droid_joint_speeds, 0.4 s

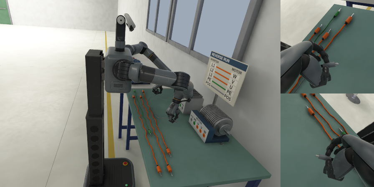R joints 83 40 -105 83 -81 78 35, 470 -109 80, 33 -2 -94, -86 -43 -29, 0, tips 17 41 107, 25 63 109, 6 45 64, -13 42 57. L joints 70 75 -97 98 -88 78 22, 436 309 92, 30 2 -95, 91 -29 28, 0, tips 16 -40 107, 25 -61 109, 6 -45 63, -14 -43 56. Torso joints 786. Base. Camera 27 -1107 784, 15 89 -43, 99 -12 9

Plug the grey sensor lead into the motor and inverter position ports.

[0.05, -0.05, 0.02, 0.02, -0.20, -0.13, -0.50, 1.00, 0.000, 0.000, 0.000, 0.000, 0.000, 0.000, 0.000, 0.000, 0.000, 0.000, 0.000, 0.000, 0.11, -0.30, 0.03, 0.04, -0.13, -0.10, -0.22, 0.99, -0.004, 0.014, 0.010, 0.000, -0.016, 0.010, 0.000, 0.000, 0.000, 0.000, 0.001, 0.000, -0.002, 0.000, 0.000, 0.000]
